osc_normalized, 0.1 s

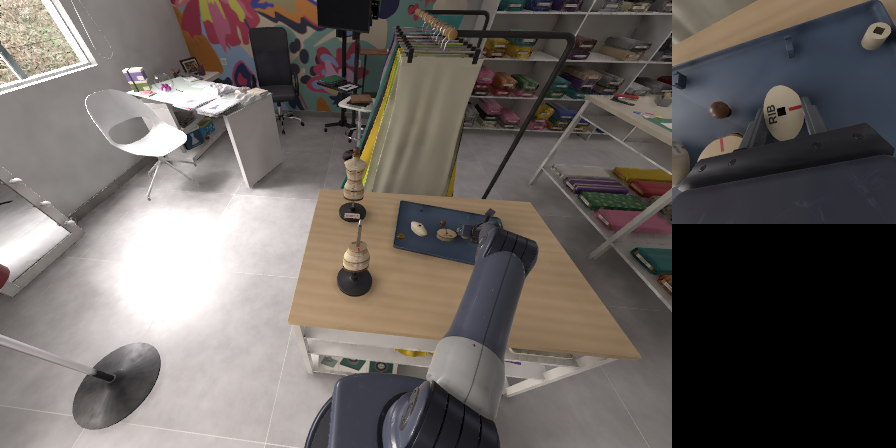R 779 -334 771, 71 -9 -70, -13 -99 -1, 47. Base. Head 6 45. Camera 22 160 1535, 70 7 -71, 10 -100 0

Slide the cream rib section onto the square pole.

[0.001, 0.000, 0.082, 0.000, 0.000, 0.000, 0.32, 0.000, 0.000, 0.000, 0.000, 0.000]
